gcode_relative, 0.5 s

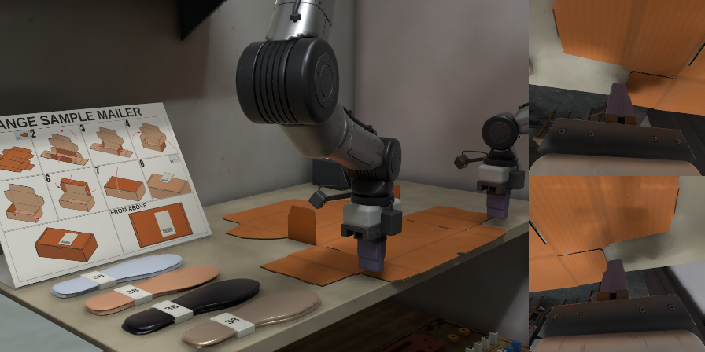R 183 -291 832, 0 0 -100, 24 -97 0, 0. L 67 150 832, 0 0 -100, 25 -97 0, 0. Base. Camera -760 857 1193, 84 -51 -20, -52 -85 -1

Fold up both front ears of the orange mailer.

T1 G91 G1 X-1.8 Y3.5 Z-17.8 A0.0 B0.0 C0.0 S0.2
T2 G91 G1 X1.0 Y0.7 Z-18.3 A0.0 B0.0 C0.0 S0.2
